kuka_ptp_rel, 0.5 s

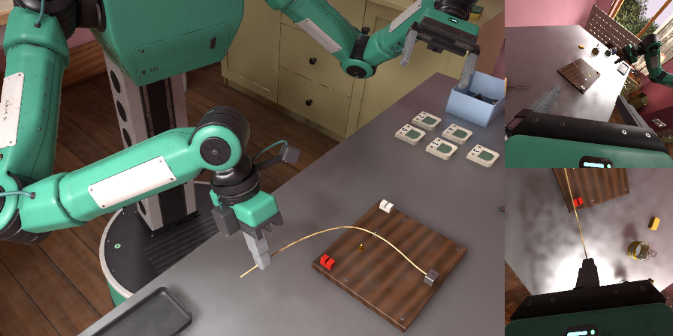R joints 55 29 -46 102 -131 100 -43, 655 -157 100, 34 10 -93, 94 2 35, 0. L joints 23 41 12 114 -89 86 -12, 559 323 231, 46 -76 -45, -74 -61 27, 110. Torso joints 588. Camera 1020 -433 667, -63 44 -64, 58 82 0

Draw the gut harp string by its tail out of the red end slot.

R: PTP_REL {A1 5.64, A2 -0.20, A3 -14.02, A4 10.09, A5 1.05, A6 5.26, A7 35.63}
R: GRIP(0.4)
L: PTP_REL {A1 -0.02, A2 -0.03, A3 -0.05, A4 -0.06, A5 -0.04, A6 -0.03, A7 -0.07}
